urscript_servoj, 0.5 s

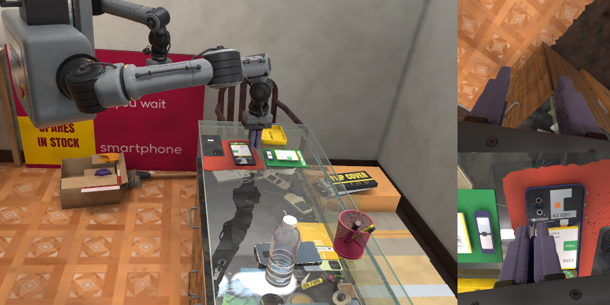R joints 106 31 -119 76 -74 18 62, 586 -272 1025, 0 -1 -100, -95 32 0, 9. L joints 107 46 -106 107 -84 10 60, 472 251 1061, 0 0 -100, 100 0 0, 50. Torso joints 461. Base. Camera -260 -1246 1723, 52 69 -50, 82 -56 9
servoj([1.8559, 0.5496, -2.0802, 1.3259, -1.2844, 0.3165, 1.0871]) # right
rq_move(230) # right
servoj([1.8716, 0.8019, -1.8423, 1.8704, -1.4618, 0.1822, 1.0523]) # left
rq_move(119) # left
set_torso([0.461])
set_base([0.000, 0.000, 0.0000])

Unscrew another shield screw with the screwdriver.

servoj([1.8451, 0.5554, -2.0648, 1.3303, -1.2901, 0.3045, 2.2761]) # right
rq_move(255) # right
servoj([1.8707, 0.8021, -1.8426, 1.8709, -1.4612, 0.1818, 1.0525]) # left
set_base([0.000, 0.000, 0.0001])
